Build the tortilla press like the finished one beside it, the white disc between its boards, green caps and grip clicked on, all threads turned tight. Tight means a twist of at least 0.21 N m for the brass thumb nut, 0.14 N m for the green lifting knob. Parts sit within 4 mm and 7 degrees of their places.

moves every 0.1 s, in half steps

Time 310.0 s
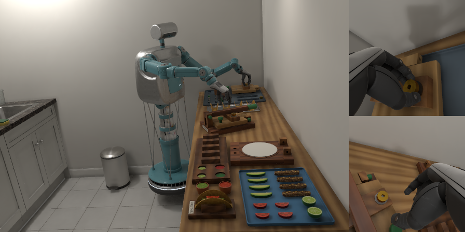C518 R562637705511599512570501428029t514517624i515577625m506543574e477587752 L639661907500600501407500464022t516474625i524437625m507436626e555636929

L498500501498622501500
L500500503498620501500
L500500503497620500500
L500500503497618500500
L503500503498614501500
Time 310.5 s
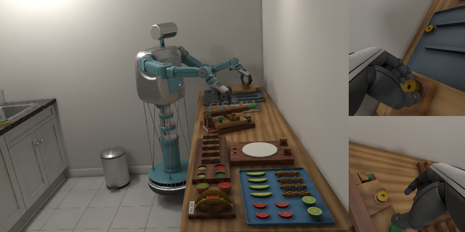C518 R562637705511599512570501428029t514517624i515577625m506543574e477587752 L639661907501600502426500567022t516473625i524437625m507436626e557628947

L503500503498600501500
L503500503498584501500
L503500503498574501500
L501500502498558501500
L500500500498530501500
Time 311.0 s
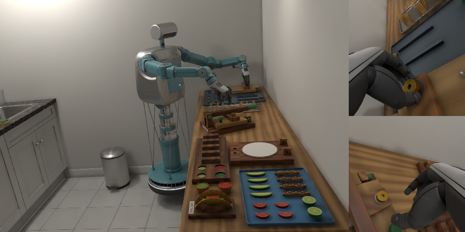C518 R562637705511599512570501428029t514517624i515577625m506543574e477587752 L639661907501600500492500600022t516473625i524436625m507436626e570612937

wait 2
Lt499490498i500505499m499505498
Lt500496499i500502499m500502499
Lt500501500i500499500m500499500
Lt500501500
Lt500502500i499498500m500498500
Lt500502500i500498500m500498500
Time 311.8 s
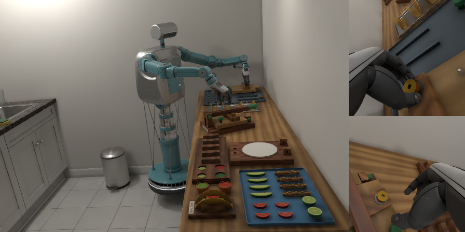C518 R563637705511599512570501428029t514517624i515577625m506543574e477587752 L639661907501600500496501600026t516476625i524434626m507434626e571610936

Lt500505500i500494500m500494500
Lt499504500
Lt499501500
hold
L500500500500498500500
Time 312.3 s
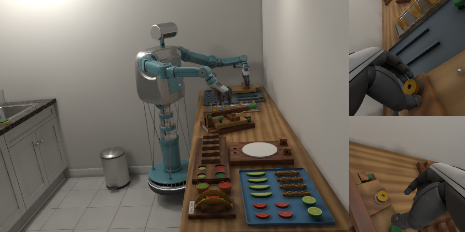C518 R563637705511599512570501428029t514517624i515577625m506543574e477587752 L639661907501600499495501600035t515478625i524429626m507429626e571610936

L501500502500474500500
L501500502500446500500
L498500501500432500500
L500500500500420500500
L502500499500402500500e447554533
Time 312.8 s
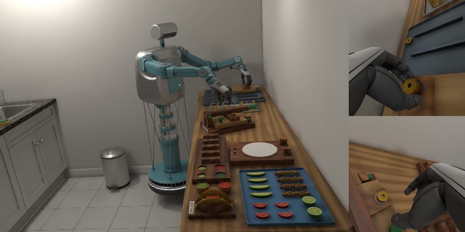C518 R563637705511599512570501428029t514517624i515577625m506543574e477587752 L639661907500600501442499582034t515478625i524429626m507428626e561623946

L500500497500390500500
L500498497499382498500
L502498499499380498500e479542457
L502500499499378498500
L502500499500378500500
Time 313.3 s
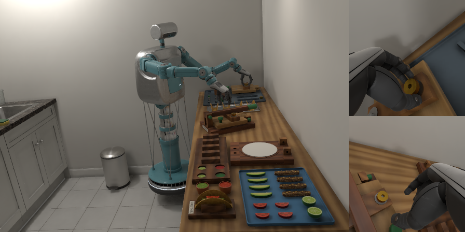C518 R563637705511599512570501428029t514517624i515577625m506543574e477587752 L639661907500600501401500488034t515478625i524429626m507428626e554634940

L502498499500378500500
L502498499500378500500
L500500497501378502500
L499500498501388502500
L499498498501408502500
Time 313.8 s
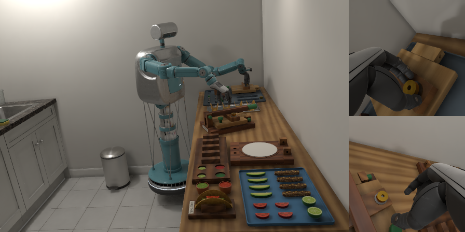C518 R563637705511599512570501428029t514517624i515577625m506543574e477587752 L640661908500600500462500407034t515478625i524429626m507428626e562628913

L499498498501426502500
L499498498501434502500
L499500498501456502500
L499498498500482500500
hold
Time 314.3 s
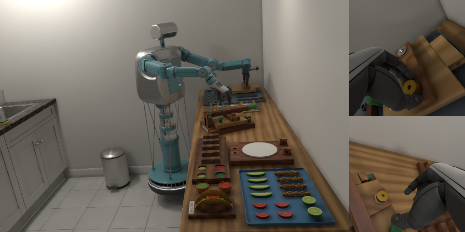C518 R563637705511599512570501428029t514517624i515577625m506543574e477587752 L639661907499600500502500400034t515478625i524429626m507428626e570611903

hold
Lt500496500i500502500m500503500
Lt500493500i500506500m500506500
hold
Lt500499500i500506500m500506500
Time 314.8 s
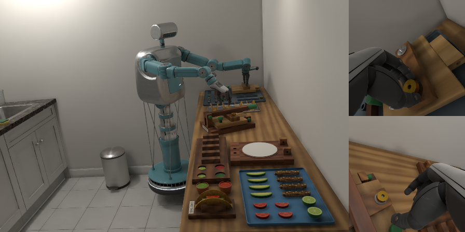C518 R562637705511599512570501428029t514517624i515577625m506543574e477587752 L639661907499600500501500400026t515475625i524434626m507434626e570612903

Li500506500m500506500
Li500506499m500502499
Lt500495499i500501500m500502499
Lt501489498i499502499m499503498
Lt501485497i499503499m499505498
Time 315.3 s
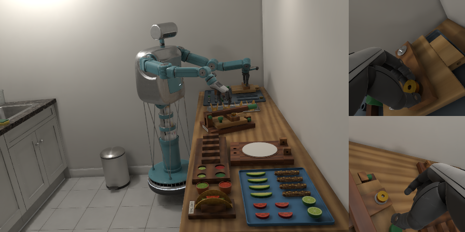C518 R563637705511599512570501428029t514517624i515577625m506543574e477587752 L639661907499600500501500400023t515475625i524437626m506436626e570612903

Lt501487497i499505498
Lt501487497m500506498
L501500502500522500500
L500500500500548500500t501488497
L500500500500564500500
L500500500500574500500t500486497i499507499m500506498e463570561
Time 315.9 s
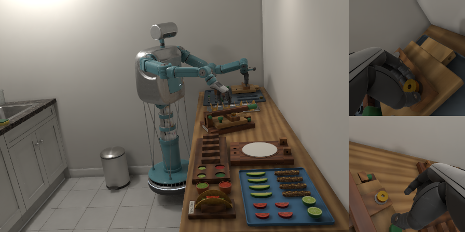C518 R563637705511599512570501428029t514517624i515577625m506543574e477587752 L639661907499600500473500404022t516474625i524436625m506436625e565623908

L501500502500594500500
L501502502500612500500i499507498
L500502500500620500500t500486496
L500502500500622500500e469518607
L500502500500622500500
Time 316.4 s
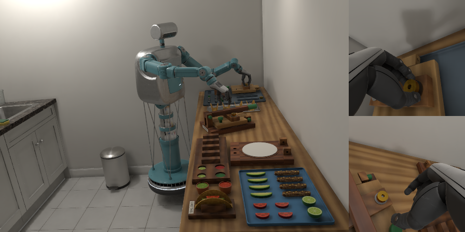C518 R562637705511599512570501428029t514517624i515577625m506543574e477587752 L639661907500600501405500470022t516473625i524437625m506437626e555635932

L500500500498622501500
L500500500498620501500
L498500501497620500500
L498500501496618501500
L501500502497612503500
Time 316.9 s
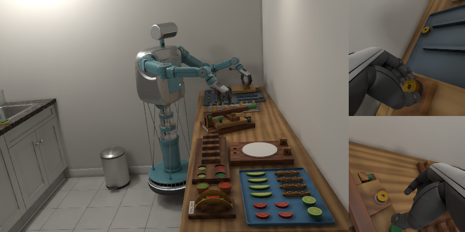C518 R563637705511599512570501428029t514517624i515577625m506543574e477587752 L639661907501600501431500572022t515473624i524436625m506436626e558626948

L501500502498594501500
L501500502499578498500
L501500502500570500500
L501500502500552500500
hold
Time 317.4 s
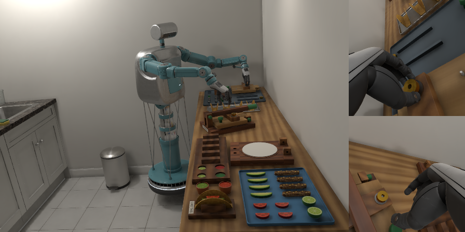C518 R563637705511599512570501428029t514517624i515577625m506543574e477587752 L639661907500600499493501600022t516473624i524436625m506436626e571611936

L500500500502506499500
hold
Lt499488497
Lt500494499i499503499m500503499
Lt500501500i500499500m500499500
L501500502
Lt500501500i500498500m500498500
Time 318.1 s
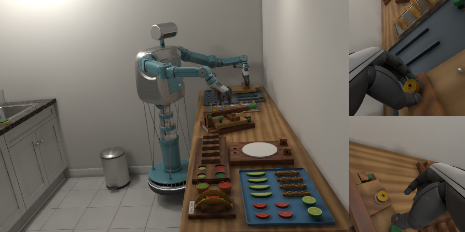C518 R563637705511599512570501428029t514517624i515577625m506543574e477587752 L639661907501600500496500600025t516475625i524434626m506435626e572610936

Lt500502500i500498500m500498500
Lt500503500i500497500m500497500
Lt500504500i500495500m500494500
Lt500502500
hold
Lt499500500
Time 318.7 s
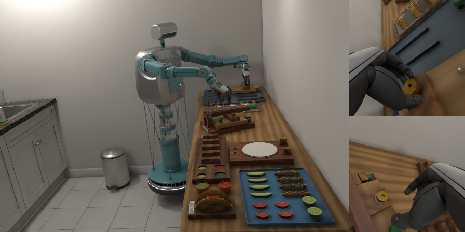C518 R563637705511599512570501428029t514517624i515577625m506543574e477587752 L639661907501600500496500600034t516478625i524429626m506429626e572610935

L500500500500482500500
L500500500500456500500
L498500501500440500500
L498500501498430501500
L500500497498414501500e446562529
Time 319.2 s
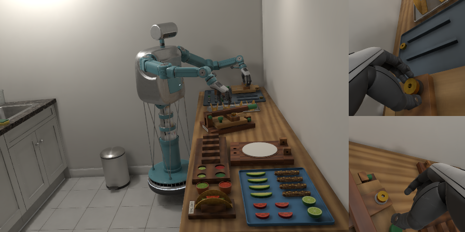C518 R563637705511599512570501428029t514517624i515577625m506543574e477587752 L639661907500600501457499590035t515478625i524429626m506428626e563621945

L500500497500396500500e444568506
L499500498499384498500
L502498499499380498500
L502500499499378498500
L502500499500378500500
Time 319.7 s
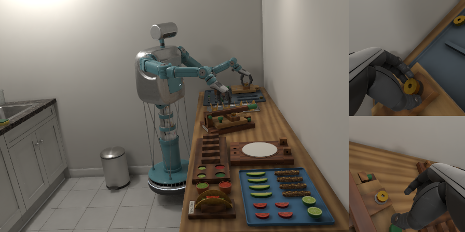C518 R562637705511599512570501428029t514517624i515577625m506543574e477587752 L639661907500600500400500510035t515478625i524429626m506428626e553635941

L502500499500378500500
L502498499501378502500
L500500497501378502500
L500500497501380502500
L499498496503398500500
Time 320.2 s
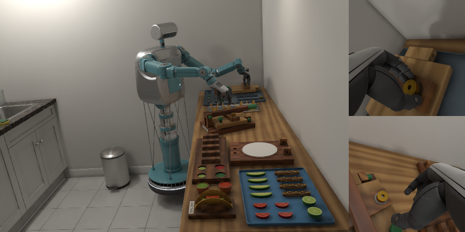C518 R563637705511599512570501428029t514517624i515577625m506543574e477587752 L640662908500600499447499415035t515478625i524429626m506428626e560630915

L497496497504420502500
L499498498501430502500
L500498500500444500500
L499498498500470500500
hold
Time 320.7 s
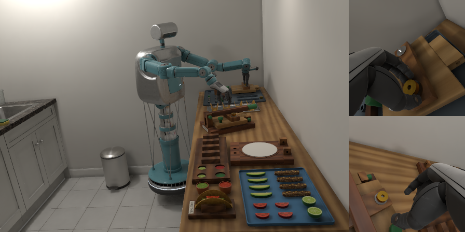C518 R563637705511599512570501428029t514517624i515577625m506543574e477587752 L639661907500600500501500400035t515478625i524429626m506428626e569613903

L500500500
hold
hold
Lt500494500i500505500m500506500
Li500506500
Lt500494500i500506500m500506500
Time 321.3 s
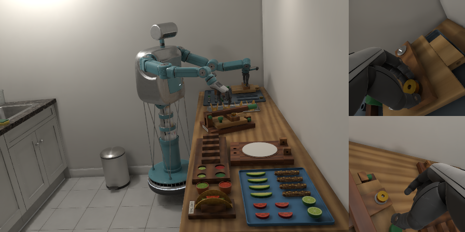C518 R563637705511599512570501428029t514517624i515577625m506543574e477587752 L639661907500600500501500400028t515475625i524432626m506432626e569612903

Lt500499500i500506500m500506500
Li500506500m500506500
Lt500497499i499502499m500502499
Lt501491498i499502499m500502498
Lt501486496i499503498m500504497
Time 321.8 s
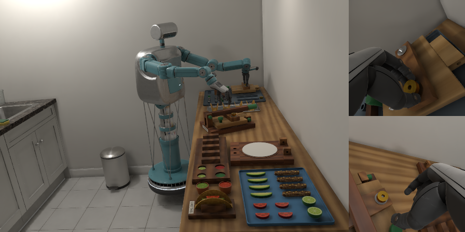C518 R563637705511599512570501428029t514517624i515577625m506543574e477587752 L639661907500600500501500400024t515475625i524436626m507436626e569612903

L500500500500510500500t501485496i499505498m500505497
L501500502500534500500i499506498m500506498
L501500502500556500500t501488497
L500500500500566500500
L500500500500584500500
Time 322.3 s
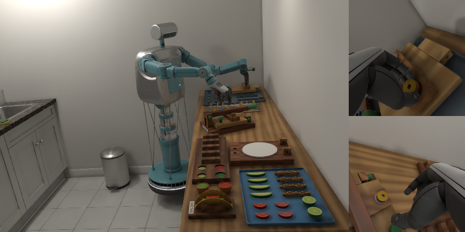C518 R562637705511599512570501428029t514517624i515577625m506543574e477587752 L639661907499600500467500406022t515473624i524436625m507436625e563625909

L500500500500604500500e455566588
L500500500500618500500
L500500500500622500500
L500500500500622500500
L500500500500622500500
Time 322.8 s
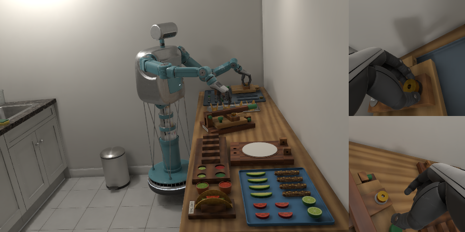C518 R563637705511599512570501428029t514517624i515577625m506543574e477587752 L639662907500600502402500481022t516473624i524436625m507436625e553636933

L500500500497622500500
L500500500497620500500
L498500501498618501500
L498500501498616501500
L500500500497604503500
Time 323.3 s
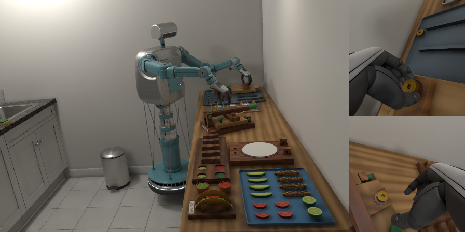C518 R563637705511599512570501428029t514517624i515577625m506543574e477587752 L639662907501600502438499579022t515473624i524436625m507436625e559626946

L501498502497586503500
L501500502498574501500
L500500500499564498500
L500498500500538497500
hold
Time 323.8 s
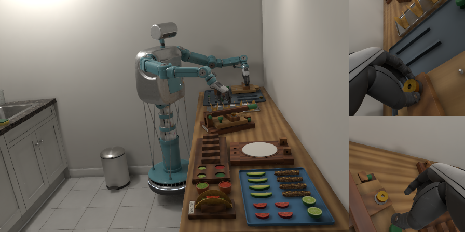C518 R563637705511599512570501428029t514517624i515577625m506543574e477587752 L639662907501600499495501600022t516473624i524435625m507436625e571611935

Lt499488497
L500500500501500502500
hold
L500498500500500500500
hold
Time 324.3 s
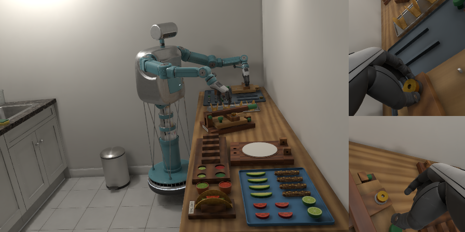C518 R563637705511599512570501428029t514517624i515577625m506543574e477587752 L639662907501600500496500600022t515473624i524435625m507436625e572610935

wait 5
Lt499491498i500504499m499504498
L498498501t500498500i500501500m500501500
Lt500501500i500499500m500499500
L500498500t500501500i500499500m501499500
Lt500502500i500498500m500498500
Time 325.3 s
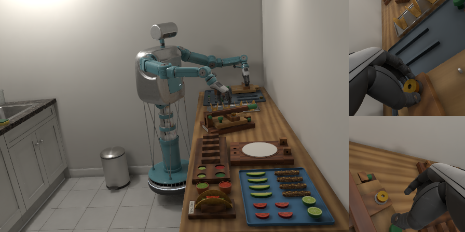C518 R563637705511599512570501428029t514517624i515577625m506543574e477587752 L639661907501600500496500600025t515474624i524434626m507434626e571610935

Lt500502500i500498500m500498500
Lt500504500i500496500m500494500
Lt500503500
Lt500502500i500497500
Lm500499500
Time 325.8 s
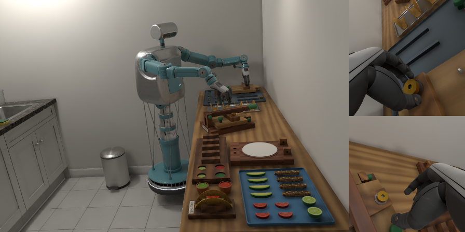C518 R563637705511599512570501428029t514517624i515577625m506543574e477587752 L639661907501600500496500600034t515478624i524430626m507428626e571610935

L500500500500494500500
L500502500500470500500
L500502500500444500500
L498498501500432500500
L500498500500420500500
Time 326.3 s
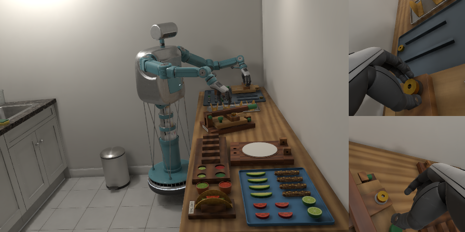C518 R563637705511599512570501428029t514517624i515577625m506543574e477587752 L639661907501600501463499593034t515478624i524429626m507428626e564620943

L502500499500402500500e446556529
L502500499497388500500
L500498497497382500500
L500498497499378498500
L502500499500378500500
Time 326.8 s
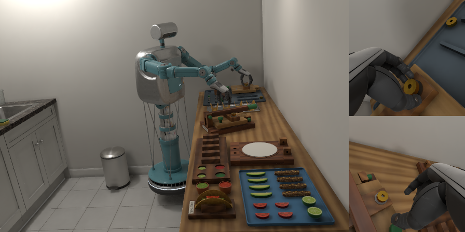C518 R562637705511599512570501428029t514517624i515577625m506543574e477587752 L639661907500600501402500519034t515478624i524429626m507428626e554633943

L503500500500378500500
L503498500500378500500
L502498499503378500500
L500500497501378502500
L500500497501390502500
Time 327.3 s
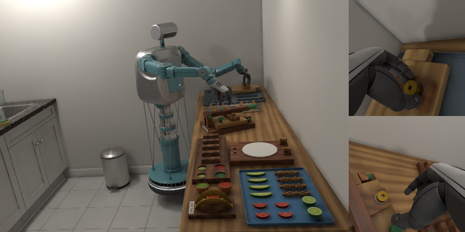C518 R563637705511599512570501428029t514517624i515577625m506543574e477587752 L640661908500600499440500420034t515478624i524429626m507428626e560631918

L499498498501410502500
L499498498501426502500
L499498498501436502500
L499498498501458502500
hold
